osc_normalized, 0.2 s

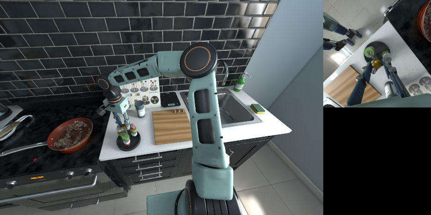R 445 278 166, 0 0 -100, 44 90 0, 39. Base. Camera 3 123 671, 74 -11 -67, -14 -99 0

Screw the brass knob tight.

[-0.002, 0.000, 0.001, -0.002, -0.014, 0.616, 0.77, 0.000, 0.000, 0.000]
